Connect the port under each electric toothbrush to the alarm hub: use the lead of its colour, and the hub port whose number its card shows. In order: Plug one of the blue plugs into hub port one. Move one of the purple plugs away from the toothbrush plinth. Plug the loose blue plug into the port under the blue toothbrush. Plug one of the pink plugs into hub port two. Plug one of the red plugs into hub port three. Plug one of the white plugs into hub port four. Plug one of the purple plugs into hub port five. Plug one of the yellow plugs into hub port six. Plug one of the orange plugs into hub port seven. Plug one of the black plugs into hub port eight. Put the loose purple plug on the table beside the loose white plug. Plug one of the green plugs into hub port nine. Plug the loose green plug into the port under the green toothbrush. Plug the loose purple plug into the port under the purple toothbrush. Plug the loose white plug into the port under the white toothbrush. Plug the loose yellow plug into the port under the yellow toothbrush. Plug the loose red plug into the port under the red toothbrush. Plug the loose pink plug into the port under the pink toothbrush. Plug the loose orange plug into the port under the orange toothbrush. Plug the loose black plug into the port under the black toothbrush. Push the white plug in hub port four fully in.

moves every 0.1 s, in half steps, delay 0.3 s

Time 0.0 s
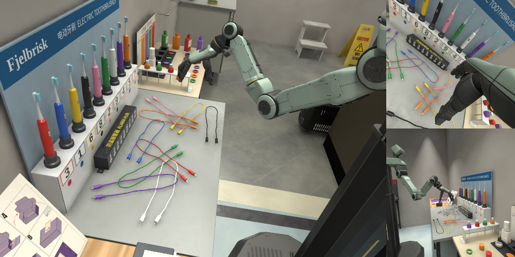C537 R519650534500600500400500509115t519487648i527625649m505626650r484626645e591638476

hold
Rm500498500
Ri497500500m500477498r500488501
Ri495500500m501448482r500451492
Ri493500499m502437455r502431465
Rm502456451r503443438
Rm502482466r504475447
Rm501496487r501495472
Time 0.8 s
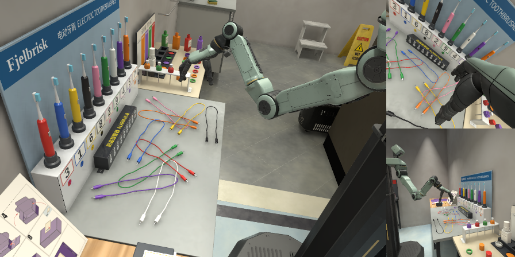C537 R519650534500600500400500509105t519487648i524625649m505597645r484605646e591638476

Rm500498492
Rm500500494
R500494500m500500496
R500482500e500482500
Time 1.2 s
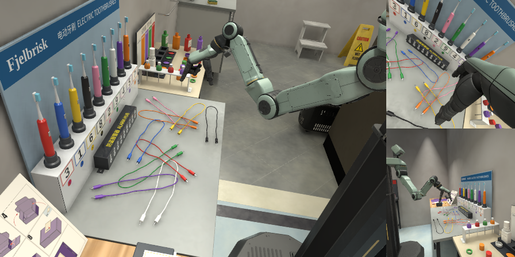C537 R519650534500600500400500509081t520487647i520621650m508553595r487548582e592638476

R500466500e500466500
R500454500e498458501
R501452497e499458503
R500456500e500458500
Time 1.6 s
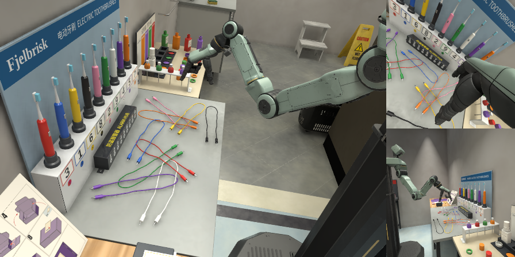C537 R519648534500600500400500509081t520487647i520621650m508553590r487548580e591636476

R500460500e500458500
R500458500e500458500
R500462500e500460500
R500472500e503466497
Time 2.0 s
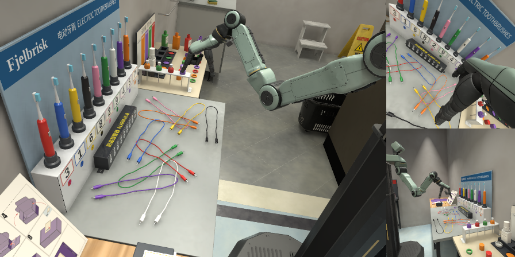C537 R519638534500600500400500509081t520487647i520621650m508553590r487548580e591627477

Re503482497
hold
hold
hold
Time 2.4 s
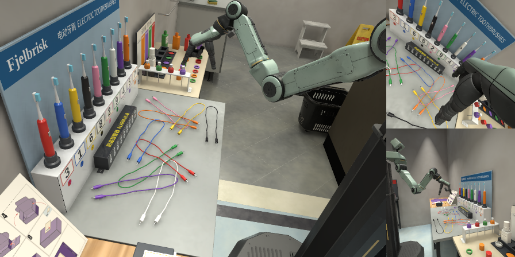C537 R519629534500600500400500509081t520487647i520621650m508553590r487548580e591618477

hold
hold
B502500496
B507500488
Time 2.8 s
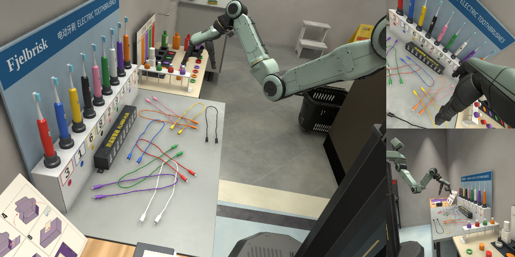C537 R519630534500600500400500509081t520487647i520621650m508553590r487548580e591618476

B512500479
B516500471
R499502503 B520499463
B523499456
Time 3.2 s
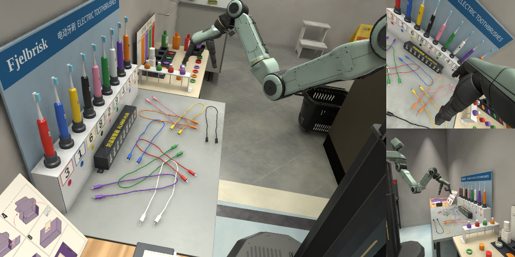C537 R521629537500600500401500512081t520487647i520621650m508553590r487548580e591618477

B527499451
B530499447
R498500501 B532498441
R498500501 B533498438
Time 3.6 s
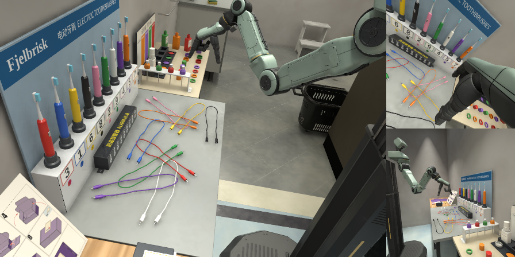C537 R527629554500600500403500524081t520487647i520621650m508553590r487548580e590618485

B535498437
B536498437
B536498436
R500500500 B535498437
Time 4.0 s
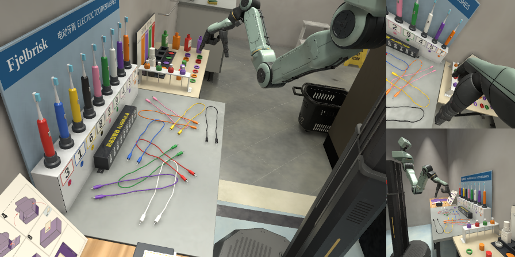C537 R540629577500600500409500541081t520487647i520621650m508553590r487548580e590617498

B533498439
B531498443
B529498448
B526498454
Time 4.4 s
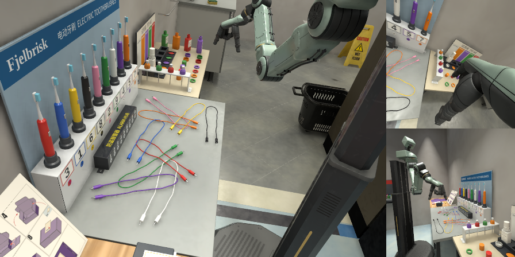C537 R559629599500600500419500558081t520487647i520621650m508553590r487548580e592617512

R498500499 B523499460
B519499468
B514499474
R499498497 B510499481
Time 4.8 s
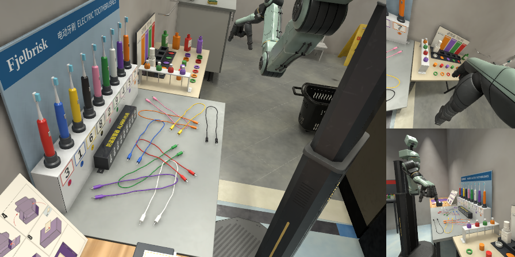C537 R579629615500600500430500571081t520487647i520621650m508553590r487548580e597617525

B505499490
R499498497
hold
hold
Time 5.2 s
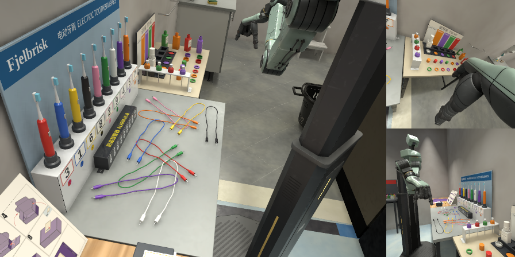C537 R586629620500600500434500575081t520487647i520621650m508553590r487548580e598617528

hold
hold
hold
hold
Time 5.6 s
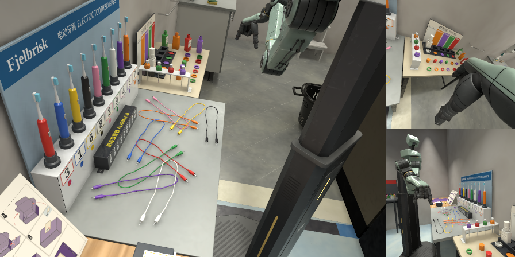C537 R586629619500600500434500575081t520487647i520621650m508553590r487548580e599618528

E501500
E515501
E542503
E576506
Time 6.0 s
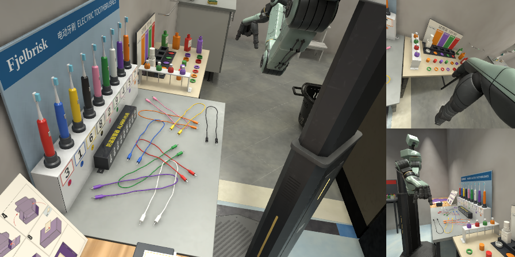C537 R586629620500600500434500576081t520487647i520621650m508553590r487548580e599618528

E606508
E625510
E630510
E620509
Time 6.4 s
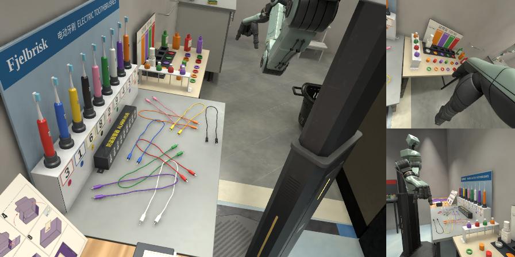C537 R586629620500600500434500576081t520487647i520621650m508553590r487548580e599618528

E595507
E560505
hold
hold
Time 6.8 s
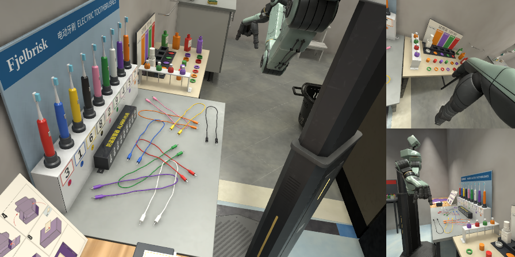C537 R586629620500600500434500576081t520487647i520621650m508553590r487548580e599618528

hold
hold
hold
hold
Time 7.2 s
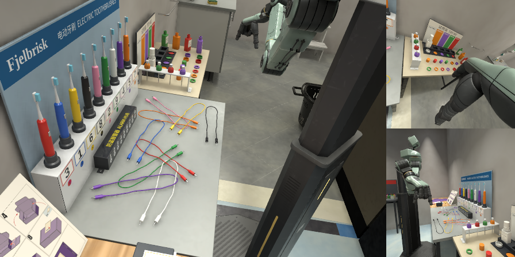C537 R586629620500600500434500576081t520487647i520621650m508553590r487548580e599618528

R491506488500498500500t500501500i500499500
R479512474499494502500t500504501i500496500
R462522454497490503500t500507501i500494500
R446530437497486503500t500509501i500495499
R434538423497482503500t500510500i500498498
R430542414495480505500t500511500i500499498
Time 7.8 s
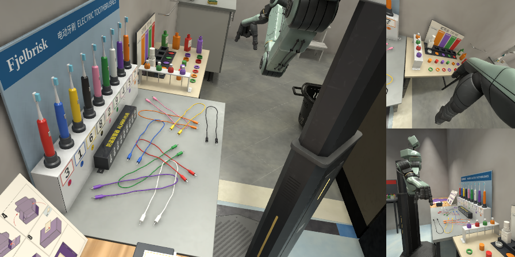C537 R584631617499600499433500574076t520489648i520615651m508553590r487548580e598619526

R427544411493480506500t500511500i500497499
R427544413493480504500t500510499i500493499
R427544413493480504500t500509494i500490495
R426544413493480506500t501510486i500490489
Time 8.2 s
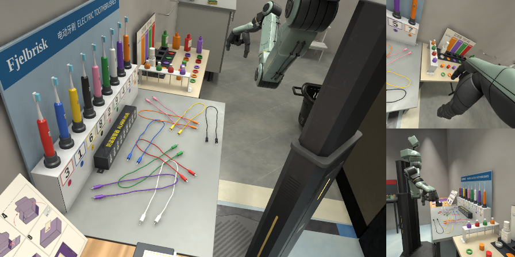C537 R570639600497600497424500565060t520502649i520609650m508553590r487548580e592629515

R425544411493480506500t501510483i501491485
R427544413493480504500t501506488i502492486
R427544413493480504500t501506493i502491492
R426544413493480504500t501508497i501491497
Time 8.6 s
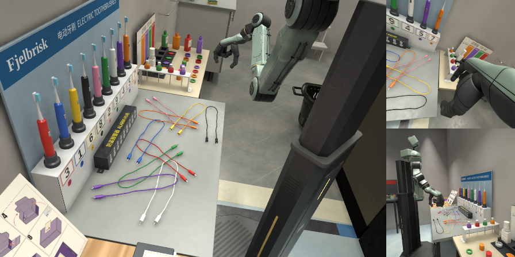C537 R552650578495600492414500551037t521518639i520595641m508553590r487548580e585639497

R426544413493478504500t501510498
R427544413493478504500i501495500
R427544413493480504500t500505500i500495500
R426544413492482502500t500500501
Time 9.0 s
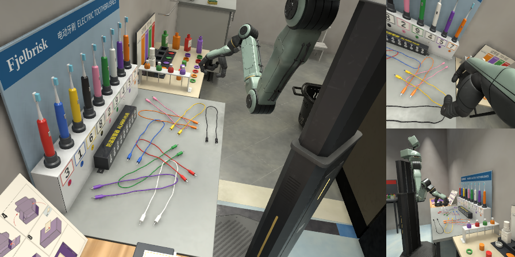C537 R538658561495599487408500539024t522525629i522585631m508553590r487548580e582643486

R426544413492480502500t500500501i500498500
R426544413493480504500t500501500
R426544413493480504500t500502498i500496498m500500499r500500499
R427544413492480502500t500500499i500499500m500500501
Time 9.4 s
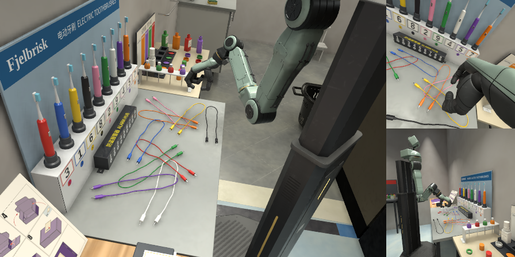C537 R521668541496598481403501524014t522533629i523579631m508552589r487548580e581646475

R426544415492482502500t500501500m500500501
R426544415492482502500
R428542416492482502500i500501500
R431540420495482503500
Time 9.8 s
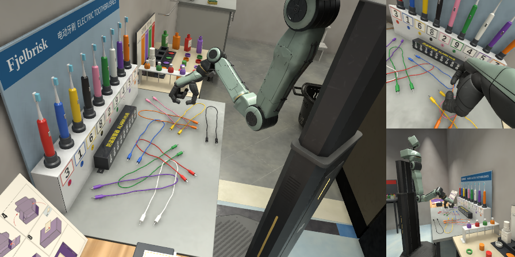C537 R505678521499597475400501508011t522534628i523577630m508552589r487548579e580647468

R435538427495484503500
R438536433494486501500
R441532436494486501500
R444530439494486501500
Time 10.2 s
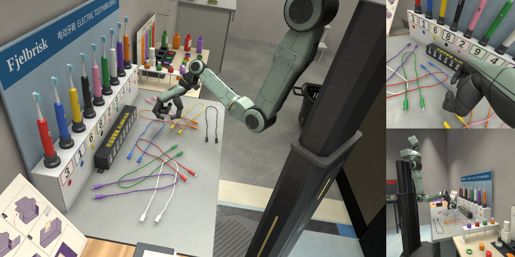C537 R489687502503596471400501493011t522535629i523578631m508552590r487548579e578647466

R446530439494486501500
R446530439496488501500
R450528444496488501500
R456524453496490501500
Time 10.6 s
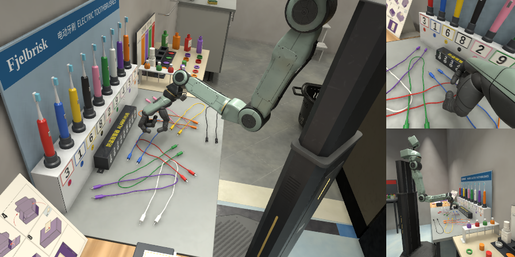C537 R475696485508594467402501480011t522535629i523578631m508552590r487548579e570646467

R467518467496494501500
R478510478499496502500
R489504490
hold
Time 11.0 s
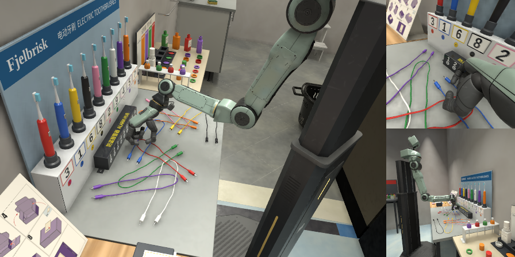C537 R467701474511593465404501472011t522535629i523578631m508552590r487548579e564644468

hold
hold
hold
hold
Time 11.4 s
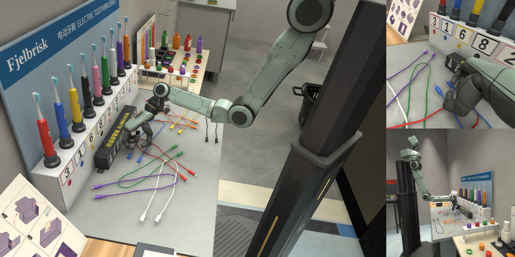C537 R464703470511593465405500470011t522535629i523578631m508552590r487548579e562644468

R501506494
R504514485502502500500
R506524474
R507530468504504501500
R506532474
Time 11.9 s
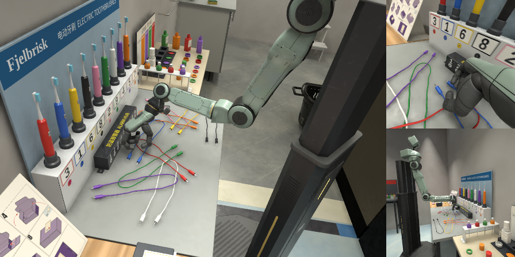C537 R464704469511593465404500471011t522535629i523578631m508552590r487548579e563644467

R504530485
R502524493500500502500
R502516500
hold
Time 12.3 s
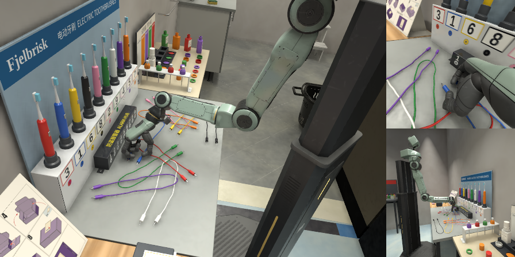C537 R465710464510594467404501472011t522535629i523578631m508552590r487548579e566645465

R500504502
hold
Rt500503500i500497500
Rt500505500i500495500
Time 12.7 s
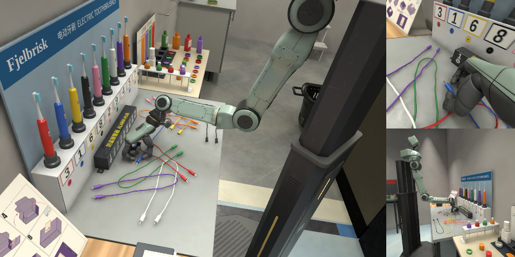C537 R465713463509594467404500472011t522535629i524578630m508552590r487548579e566645465

Rt500504500
Ri500495500
Rt500501500i501495500
Rt500498499i500499499m500500499
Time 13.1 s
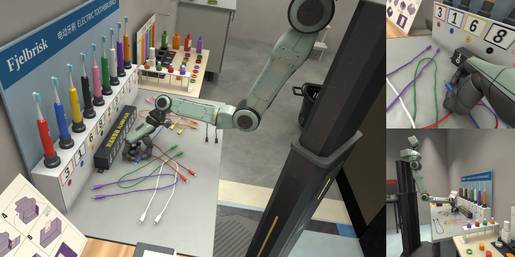C537 R465713464509594467404499472006t522538629i524575630m508552590r487548579e566645465

Rt501502498i501497498m500500496r500501497
Ri500498498r500500496
Rt500502499m500500496
Ri500498499m500500496r500500497
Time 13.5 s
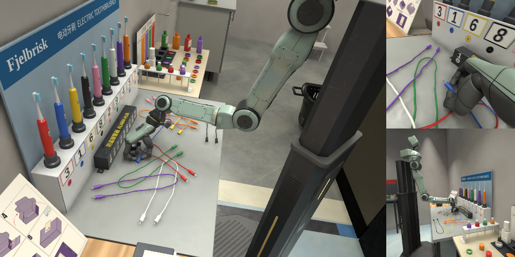C537 R465713464509594467404500472005t522538628i524571630m508552589r487548579e566645465

Rt500502499i501497499m500500496r500500497
Rt500503499m500500496r500500497
Rt501506499i501495499m500500496r500501497
Rt500506499m500500496r500501497
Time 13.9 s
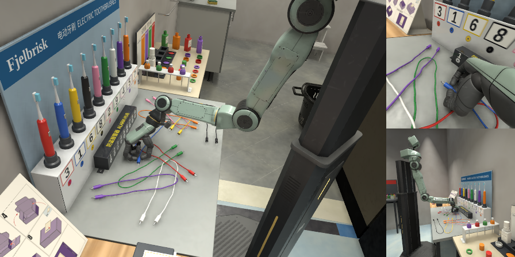C537 R465713464509594467404500472002t523540627i525569629m508553584r487548574e566645465

Ri500495499m500500497r500501497
Rt500503500i500496499m500501497r500501497
hold
Ri501496498m500501498r499502499
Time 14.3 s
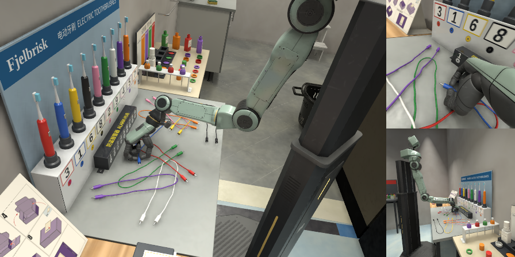C537 R465713464509594467404500472000t522542627i525568630m508553579r487549570e566645465

R500500500t501505498i501495497
R502496500t501506498i501494497
R500488500500502500500t501505498i501495497r500500499
R500476502500508500500t501503499i501497498
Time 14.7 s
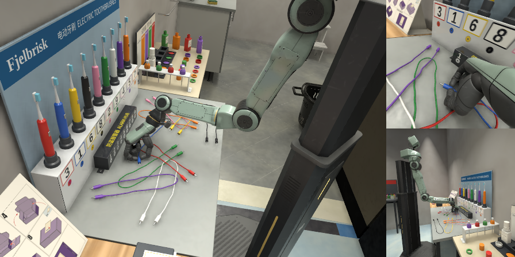C537 R465713464509594467404500472000t522542628i525568630m508554576r486551568e566645465

R500468500500516498500
R497464497501532498500
R494462493503544497500t501504499i501495498
R496468491501548498500t501505498i501494497
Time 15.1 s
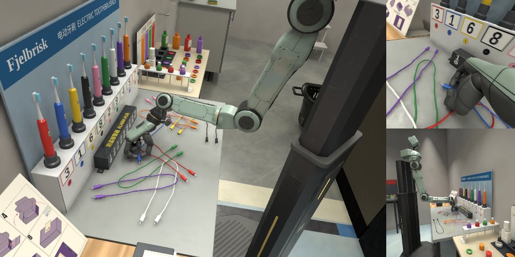C537 R465709464508594467403500477000t522542628i525568630m508554575r486551567e568645464

R495474489500548498500t501506498
R495478489501548498500t501508497i501492496
R494480491501546498500t501509496i501491495
R493480489500546498500
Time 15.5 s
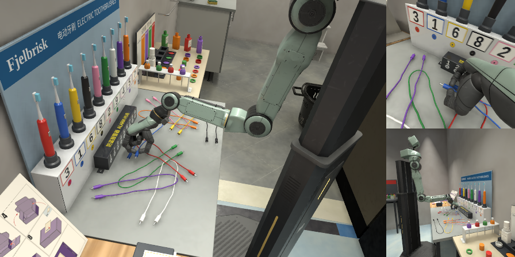C537 R464702463499594467401503510000t523542628i525568630m508554575r486551567e576647460

R495482489499546496500t502510496i502490495
R495484489499546496500
R493488489499548496500
R493492489499548496500
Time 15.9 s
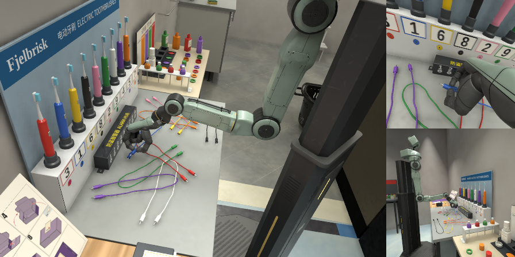C537 R462697460489594469411505544000t522542628i525568630m508554575r486551567e582647457

R493500487499550496500
R493510487499552496500
R493516487497552497500
R493518487497550497500
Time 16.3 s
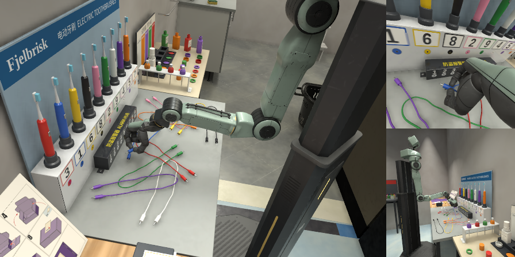C537 R461695458481595474433507574000t522543628i525568631m508554575r486551567e581647457

R493520487497550497500
R493520487497550497500
R491518488497550497500
R493518487497548497500
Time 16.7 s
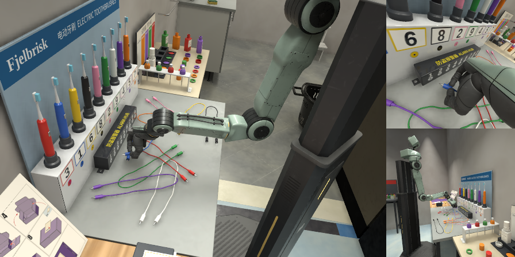C537 R459699455474595482472510595000t522543628i525568631m508554575r486551567e571646453

R493518489498544499500
R494514491498538499500
R497510495498528499500
R497506497498518499500
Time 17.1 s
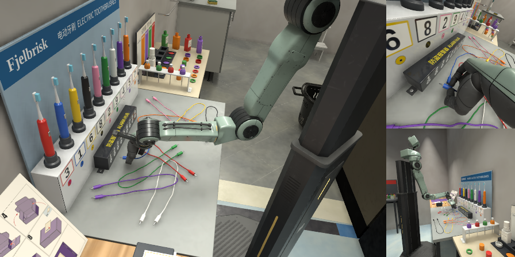C537 R457703453470595490504512599000t522543628i525568631m508554575r486551567e562644450

R500502498498510499500t502508496
Rt502505498i501493496
R500500500t502503499i501494497
hold
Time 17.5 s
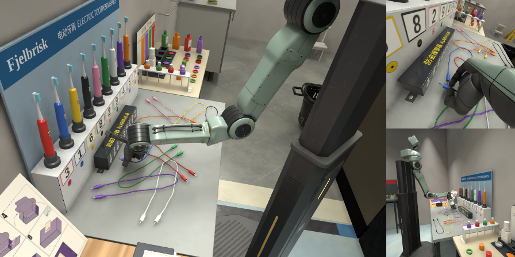C537 R456705452469595494523514596000t522543628i525568631m508554575r486551567e554641447

Rt501504499i501495497
hold
hold
R493504498500494502500
